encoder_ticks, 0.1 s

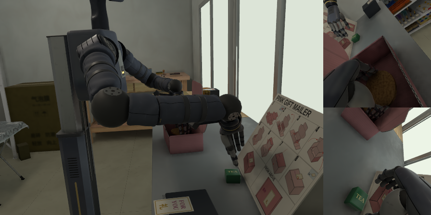R joints 28 66 -38 94 101 -58 -79, 500 -338 89, 25 -2 -97, 14 99 2, 68, tips 15 5 124, 21 88 125, 4 88 125, -13 89 121, -28 91 108. L joints 43 45 -72 121 62 -54 -13, 364 52 64, 0 -1 -100, -16 99 -1, 78, tips 15 -5 125, 21 -99 126, 4 -97 125, -13 -95 122, -28 -95 107. Torso joints 739. Base. Camera 255 -1100 442, 3 97 -22, 100 -4 -6
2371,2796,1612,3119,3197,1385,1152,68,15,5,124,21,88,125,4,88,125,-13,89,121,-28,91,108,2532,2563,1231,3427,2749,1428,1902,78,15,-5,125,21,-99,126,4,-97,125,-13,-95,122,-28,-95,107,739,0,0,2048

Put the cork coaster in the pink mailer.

2371,2796,1612,3117,3198,1384,1150,68,15,5,124,21,89,125,4,88,125,-13,89,121,-28,90,108,2498,2552,1214,3377,2727,1474,1864,63,16,-26,123,20,-91,128,4,-88,125,-13,-94,122,-28,-96,106,739,0,0,2048
